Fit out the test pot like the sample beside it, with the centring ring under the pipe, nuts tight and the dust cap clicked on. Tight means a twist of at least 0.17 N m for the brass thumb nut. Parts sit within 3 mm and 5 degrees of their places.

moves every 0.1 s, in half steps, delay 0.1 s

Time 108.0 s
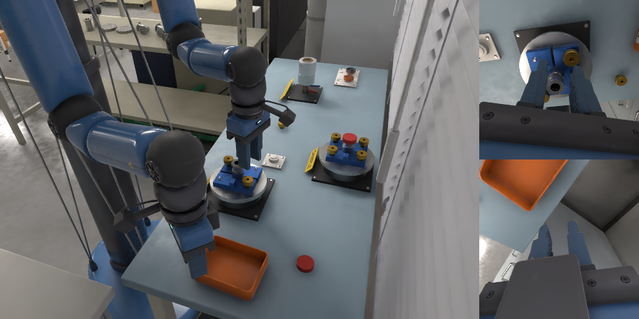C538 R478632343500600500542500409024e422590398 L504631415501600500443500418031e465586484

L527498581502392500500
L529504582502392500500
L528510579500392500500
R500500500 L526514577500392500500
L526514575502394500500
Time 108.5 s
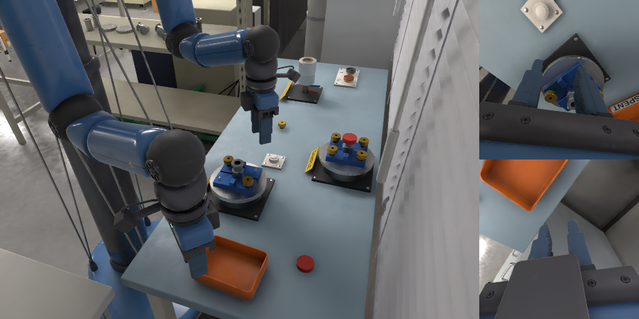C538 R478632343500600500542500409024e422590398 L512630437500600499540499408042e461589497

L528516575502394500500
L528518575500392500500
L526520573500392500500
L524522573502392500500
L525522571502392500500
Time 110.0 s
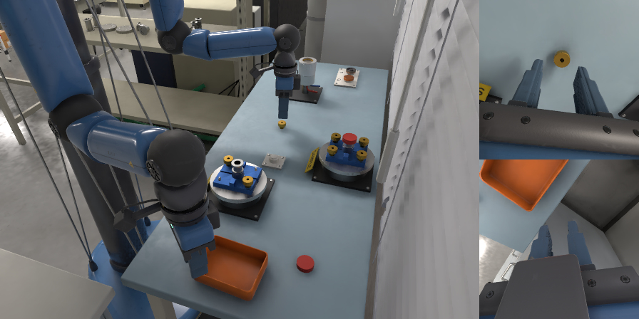C538 R478632344500600500542500409024e422590398 L532649492500600500512500599042e453591509

hold
hold
hold
L498510502
L496522502
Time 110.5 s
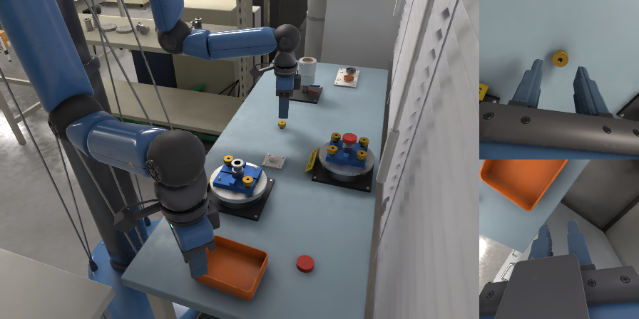C538 R478632343500600500542500409024e422590398 L532649492500600500512500599042e454591509

L496536502
L498542502
L500536500
L500522500
L500510500
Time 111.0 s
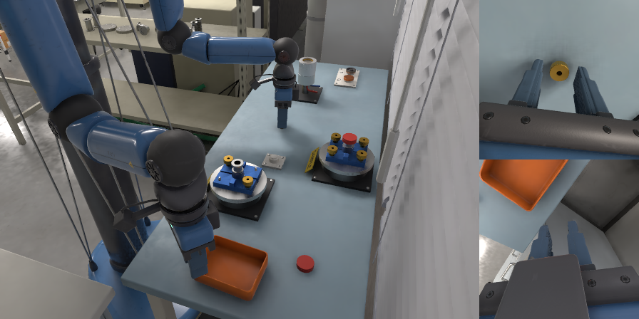C538 R478632343500600500542500409024e422590398 L531658493500600500512500599042e453591509

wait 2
L500500500500500500460
L500500500500500500460
L500500500500500500460
hold
L498498500500500500460
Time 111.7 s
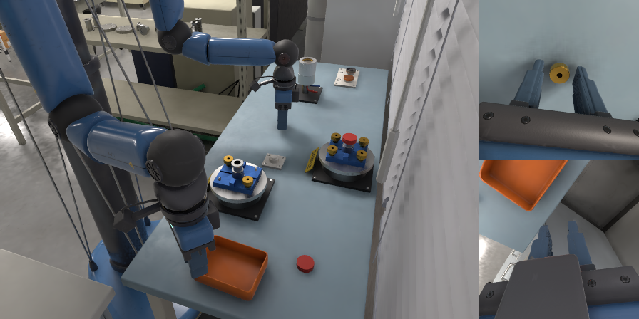C538 R478632343500600500542500409024e422590398 L531659493500600500512500599032e454591509

hold
L500498500
L500486496
L495474487
L486466460500486500500
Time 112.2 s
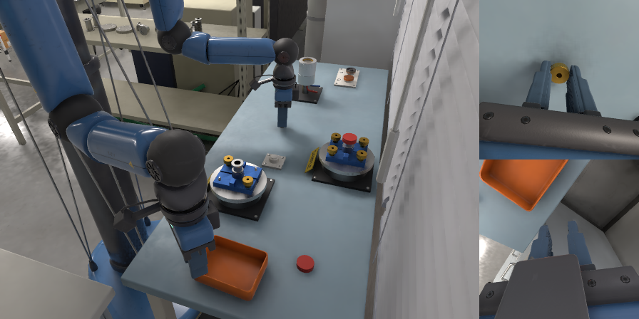C538 R478632343500600500542500409024e422590398 L531657492500600500512500599024e453591509

L477462433498468500500
L471462418498444500500
L469464414500424502500
L469466412498414502500
L471468410498410500500
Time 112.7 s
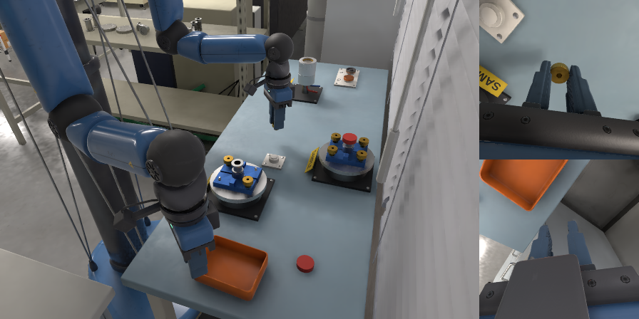C538 R478632343500600500542500409024e422590398 L524647473500600500465500594024e452591509

L469470410498410500500
L467470410498410502500
L470470408498410502500
L469472410500408502500
L469472410500408502500
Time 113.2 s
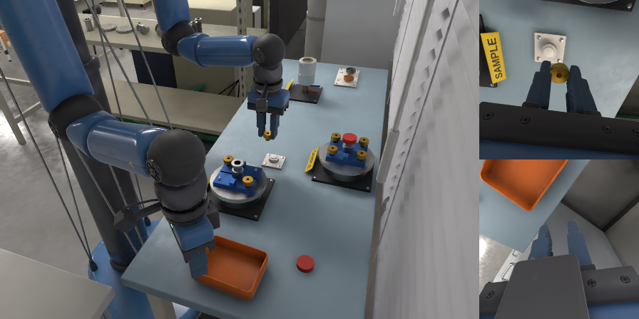C538 R478632343500600500542500409024e422590398 L516639448500600500406500534024e457591503

L470472408498412500500
L469474410498422500500
L474480423498444500500
L480488444500474502500
L488494466
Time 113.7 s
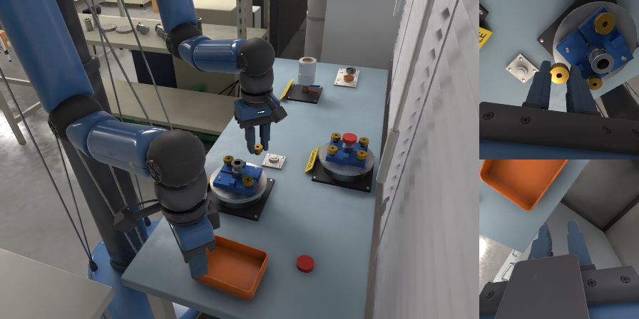C538 R478632343500600500542500409024e422590398 L508633425500600500405500469024e463588491

L495498487498500500500
hold
hold
hold
hold
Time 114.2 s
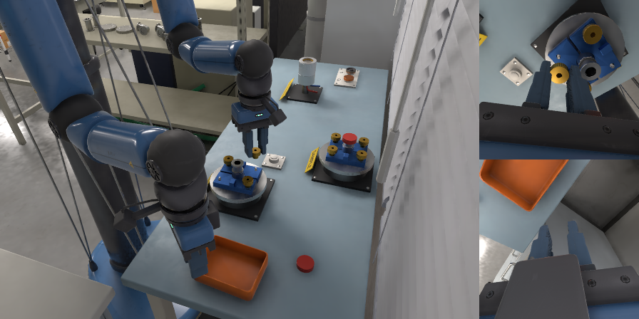C538 R478632344500600500542500409024e422590398 L507632422500600499405500468024e464588488

hold
hold
L500500500
hold
hold
L500516500
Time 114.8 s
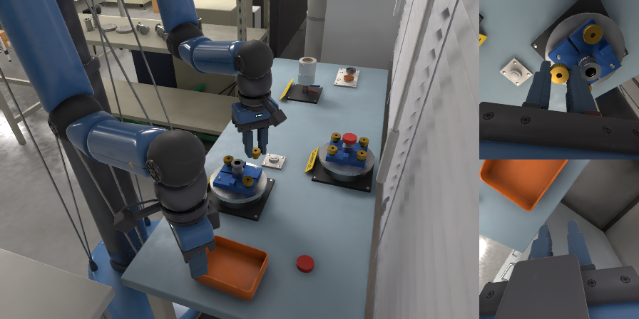C538 R478632343500600500542500409024e422590398 L507633422500600500405500468024e464588488

L500532500
L500536502
L500534502
L500526500
L500514500
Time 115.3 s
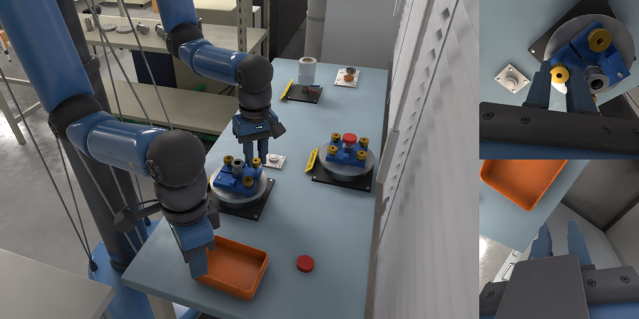C538 R478632343500600500542500409024e422590398 L507641422500600500405500468024e463588489

L500506500
L500502500500508500500
L500502500500548500500
L500502500500594500500
L500502500500614500500
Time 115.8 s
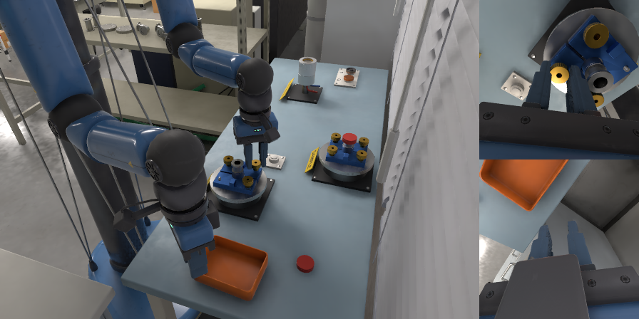C538 R478632343500600500542500409024e422589398 L507642422500600500400500493024e464588489

L500502500500618500500
L500502500500618498500
L500502500500618498500
L500502500500618500500
L500502500500620500500
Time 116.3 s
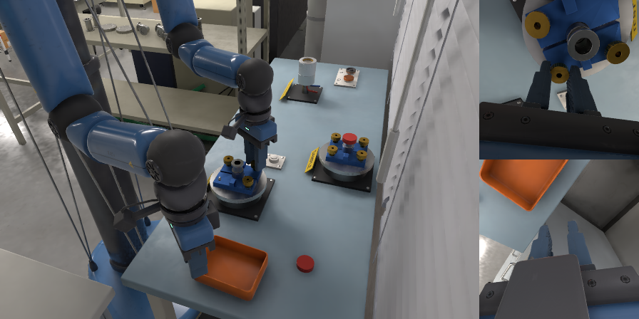C538 R478632343500600500542500409024e422590398 L507642422500600500449500586024e464588489

L498502500500618500500
L498502500500618500500
L498502502500620500500
L500502502500618500500
L500502502500618500500
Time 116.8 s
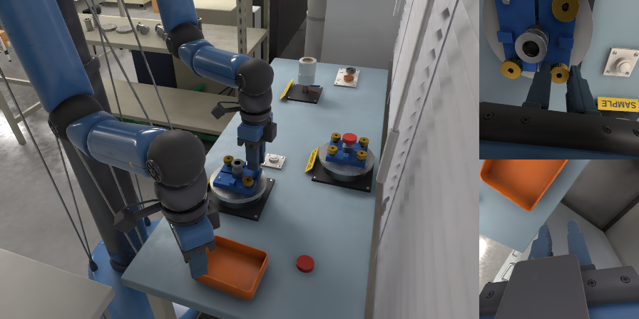C538 R478632343500600500542500409024e422590398 L507642422500600500555500584024e464588489

L500502502500618500500
L500502502500618500500
L500502502500618500500
L500502502500620500500
L500502502500620498500
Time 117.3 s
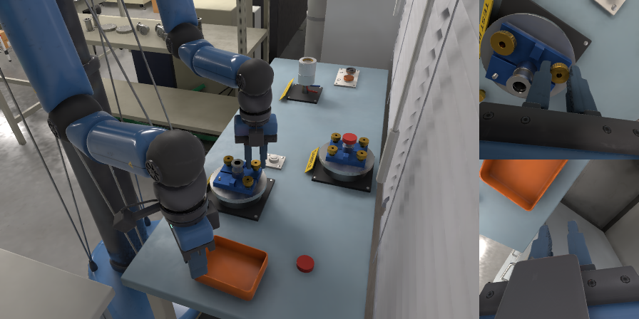C538 R478632343500600500542500409024e422590398 L507642422500600500599500488024e464588489

L500502502500618498500
L500502502500618500500
L500502502500618500500
L502502502500618500500
L502502502500618500500
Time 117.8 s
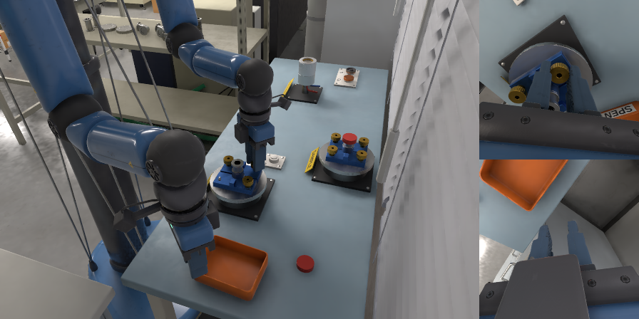C538 R478632343500600500542500409024e422590398 L507642422500600500533500406024e464588489

L502500502500618498500
L502500500498620498500
L502500500500610500500
L502500500500568500500
hold
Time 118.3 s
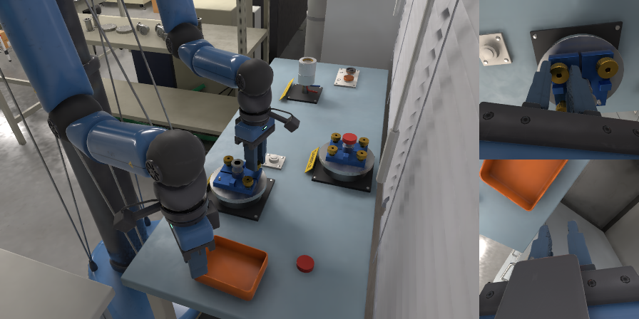C538 R478632343500600500542500409024e422590398 L507642422500600500435500424024e464588489

hold
hold
L500500500500500500510
L500500500500500500507
hold
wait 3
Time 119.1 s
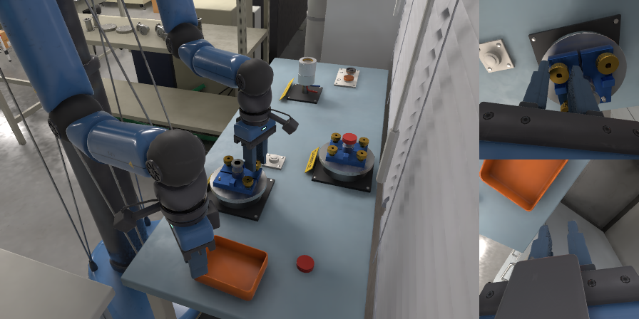C538 R478632343500600500542500409024e422590398 L507642422500600500432500427031e464588489

L500500500500474500500
L500500500500426500500
L500500500500392500500
L500500500500382500500
L500500500500382500500
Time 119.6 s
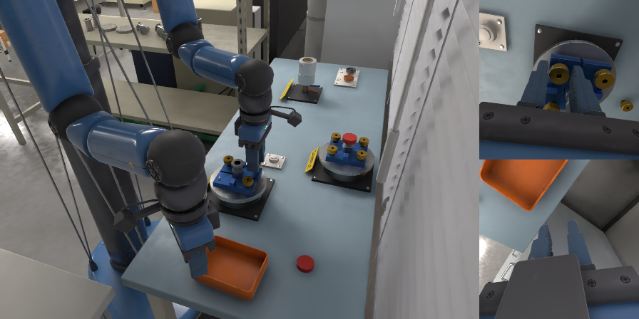C538 R478632343500600500542500409024e422590398 L507642422500600500473500404031e464588489

L500498500500382500500
L500498502500384500500
L500500502500382500500
L500500500500382500500
L500500500500382500500
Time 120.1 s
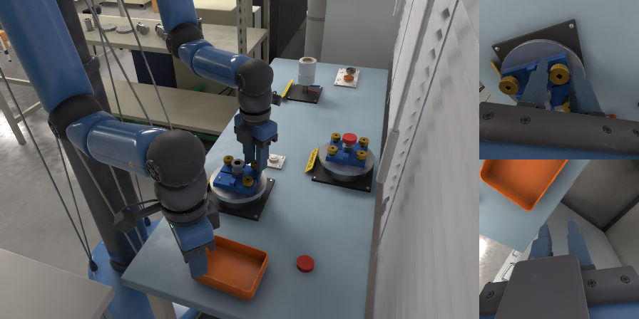C538 R478632343500600500542500409024e422590398 L507642422500600500575500434031e464588489

L500498500500382500500
L500498500500382500500
L500500500500384500500
L498500500500382502500
L498498500498382502500
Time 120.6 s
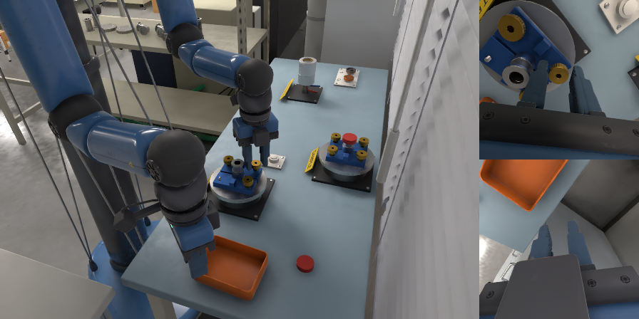C538 R478632343500600500542500409024e422590398 L507642422500600500592500539031e464588489

L500498500500382500500
L500500500500382500500
L500500500500382500500
L500500500500382500500
L500500500500384500500
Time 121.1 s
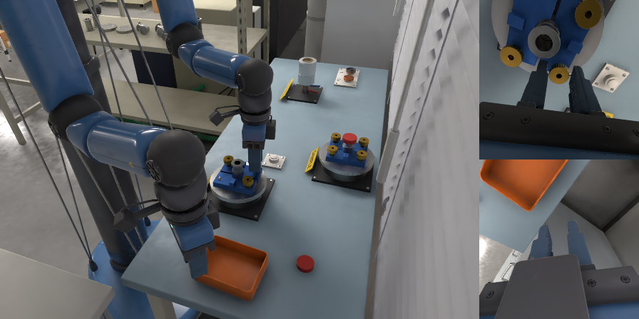C538 R478632343500600500542500409024e422590398 L507642422500600500504500600031e464588489

L500498500500384500500
L500498500500382500500
L500500500498408500469
L500500502498456500500
hold
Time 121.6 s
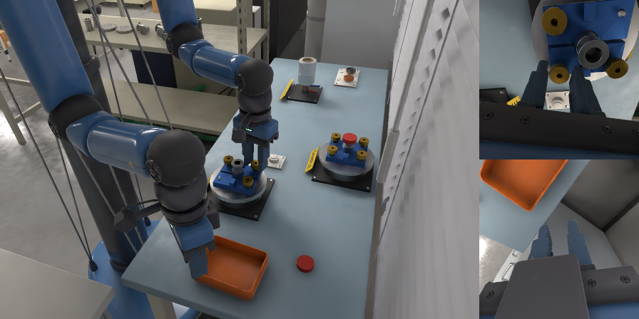C538 R478632343500600500542500409024e422590398 L507642422500600500416500554031e464588489

hold
hold
hold
L500500500500526500500
L500500500500574500500
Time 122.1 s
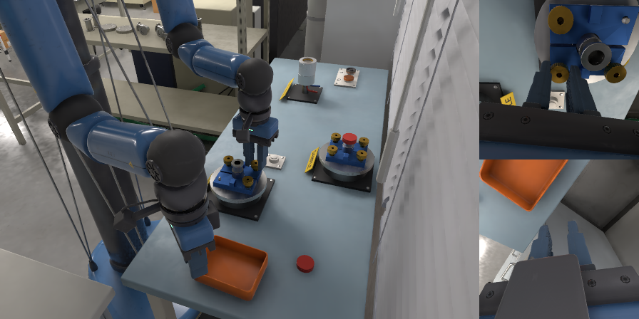C538 R478632343500600500542500409024e422590398 L507642422500600499414500550023e463588489

L500500500500608500500
L498500500502616500500
L498500500500618498500
L498500500500620500500
L498500500500618500500
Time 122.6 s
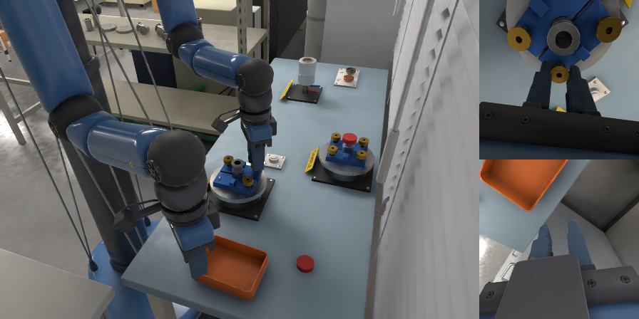C538 R478632343500600500542500409024e422590398 L507642422500600499489501599023e463588489

L498500502500618500500
L498500502500618500500
L500500502500618500500
L500500502500618498500
L500500502500618498500
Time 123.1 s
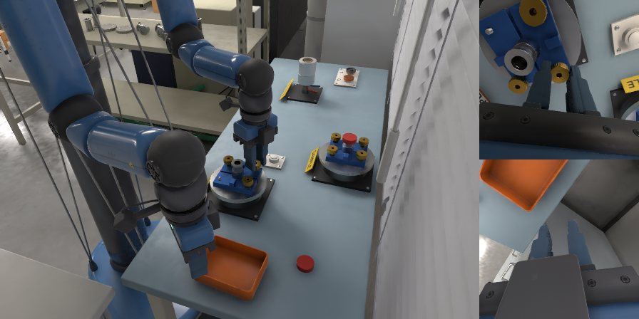C538 R478632343500600500542500409024e422590398 L507642422499600499585501553023e464588489

L500500502500618498500
L500500502500616498500
L500500502500618498500
L500500502500618498500
L502500502500618498500
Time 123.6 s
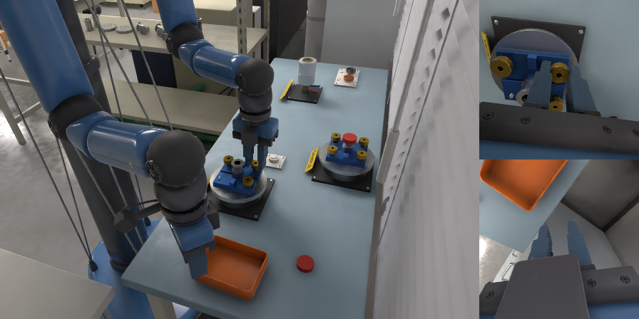C538 R478632343500600500542500409024e422590398 L507642422499600500585500447023e464588489

L502500502500618498500
L502500502500618498500
L502500502498618498500
L502500500498618498500
L502500500500618498500
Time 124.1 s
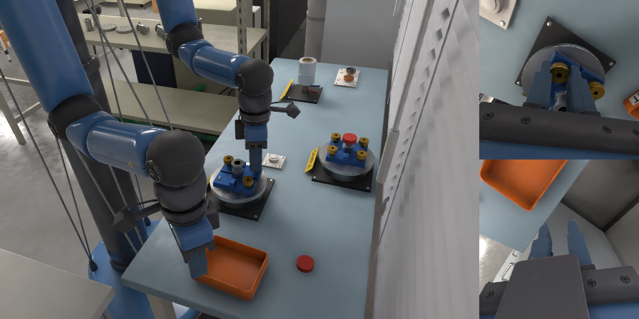C538 R478632343500600500542500409024e422590398 L507642422500600500489500401023e464588489

L502500500500592500510
L502500500500542500508
hold
hold
L500500500498500500500
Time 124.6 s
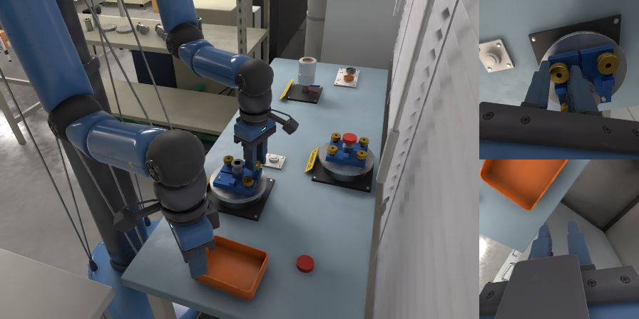C538 R478632343500600500542500409024e422590398 L507642422500600500432500427033e464588489

hold
L500500500500474500500
L500500500500426500500
L500498500500392500500
L500498500500382500500
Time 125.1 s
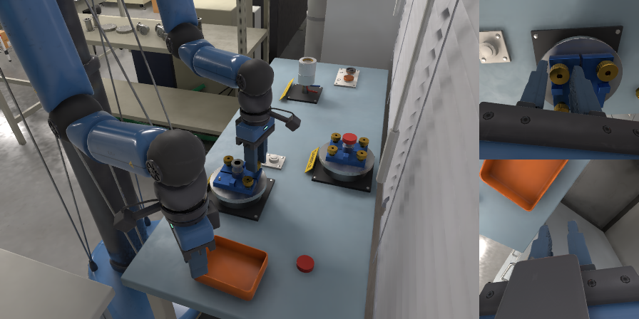C538 R478632343500600500542500409024e422590398 L507642422500600500452500412031e464588489

L500500500500382500500
L498500500500382500500
L498500500500382502500
L500500500500382502500
L500500500500382500500
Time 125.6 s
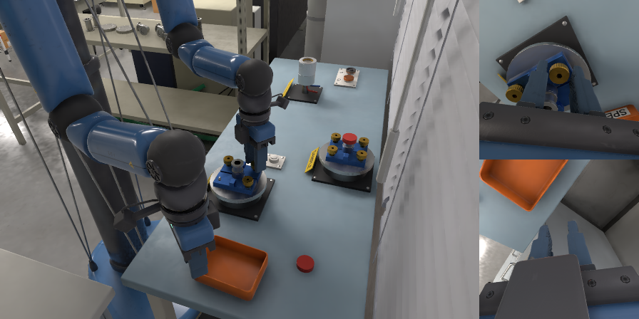C538 R478632343500600500542500409024e422590398 L507642422500600500559500419031e463588489

L500500500500382500500
L500498502500382500500
L500498502500382502500
L500500500500384502500
L500500500500382500500
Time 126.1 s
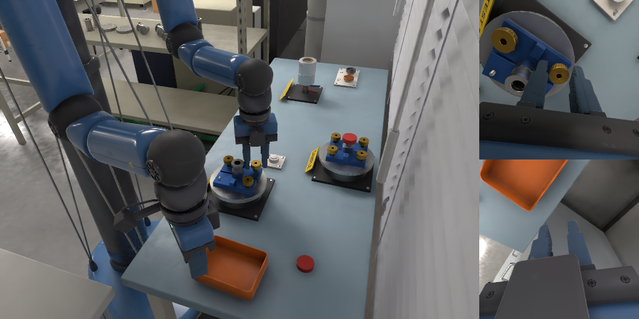C538 R478632343500600500542500409024e422590398 L507642422500600500598500518031e463588489

L500500500500382500500
L500500500500382500500
L500500500500382500500
L500498500500382502500
L500498500500382502500
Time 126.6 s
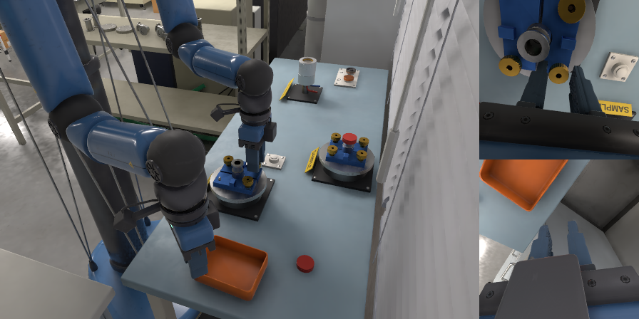C538 R478632343500600500542500409024e422590398 L507642422500600500527500596031e463588489

L500500500500382500500
L498500500500382500500
L498500500500382500500
L500500500500410500500
L500500500500458500500
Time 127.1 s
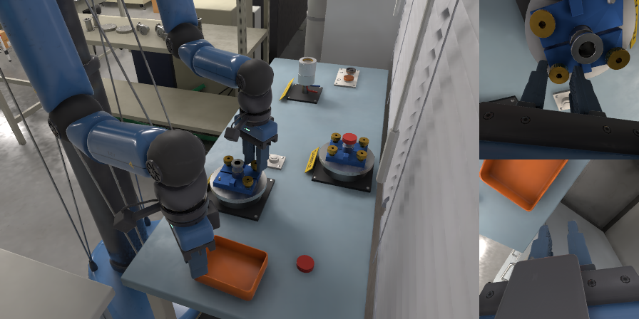C538 R478632343500600500542500409024e422590398 L507642422500600500424500566031e464588489

hold
hold
L500498502500500500469
hold
L500500500
hold
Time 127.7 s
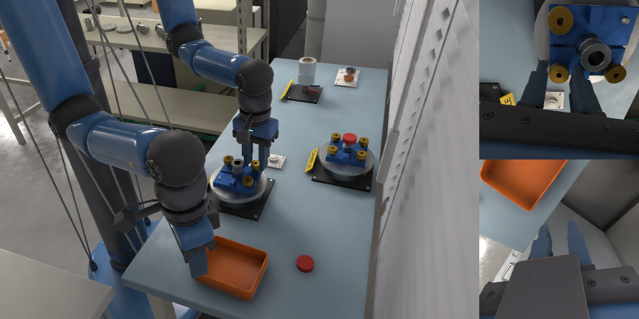C538 R478632343500600500542500409024e422590398 L507642422500600500413500550031e464588489

hold
hold
L500500500500508500500
L500500500500550500500
L500500500500594500500
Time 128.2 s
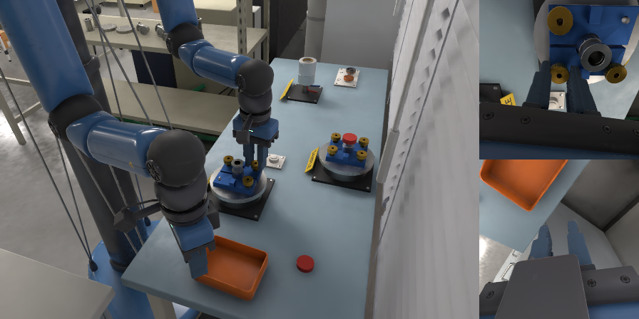C538 R478632343500600500542500409024e422590398 L507642422500600500415500552024e464588489

L500498500500614500500
L500498500500618500500
L500498500498618500500
L500498500498618500500
L500498500500616498500
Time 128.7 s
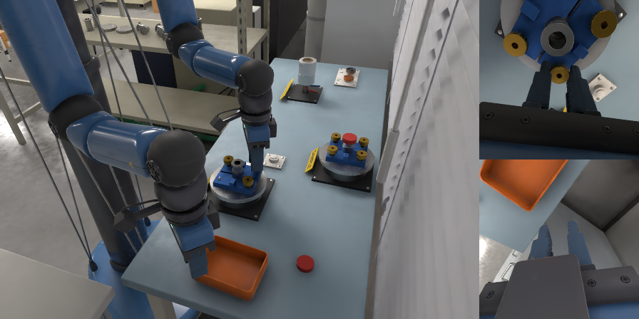C538 R478632343500600500542500409024e422590398 L507642422500600500500500600024e464588489

L500498502500618498500
L500498502500618500500
L500498502500618500500
L500498502500618500500
L500498502500618500500
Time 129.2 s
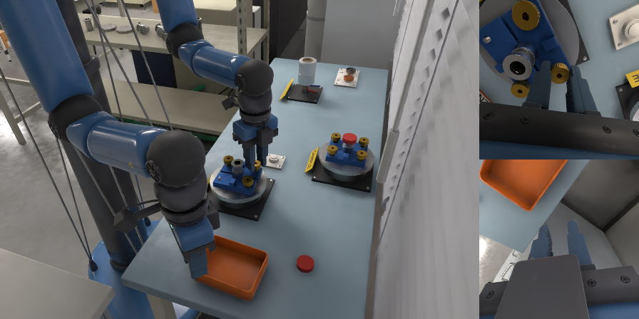C538 R478632343500600500542500409024e422590398 L507642422500600500590500544024e463588489

L500498502500618500500
L500498502500618498500
L500498502500618498500
L500498502500618500500
L500498502500618498500
